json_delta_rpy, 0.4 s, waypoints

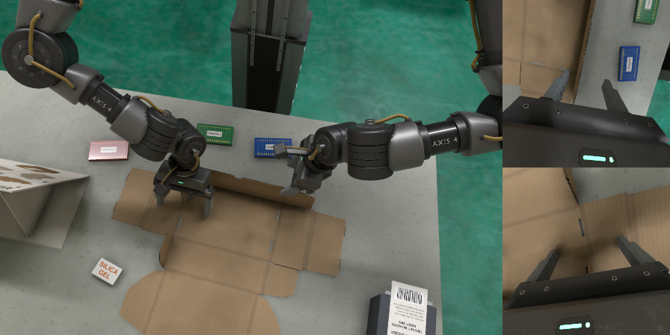R 428 -102 17, 37 -1 -93, -3 -100 0, 110. L 338 135 113, -1 -33 -94, -100 3 0, 62. Base. Camera 721 104 943, -42 -7 -90, -22 98 3

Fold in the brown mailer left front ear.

{"right": {"position": {"x": 2.0, "y": -0.1, "z": -11.6}, "rotation": {"roll": 0.7, "pitch": -0.4, "yaw": 0.2}}, "left": {"position": {"x": -63.1, "y": 41.0, "z": -36.9}, "rotation": {"roll": -2.9, "pitch": -0.3, "yaw": -0.8}}, "base": {"forward": 0.0, "left": 0.0, "turn_left": 0.1}}
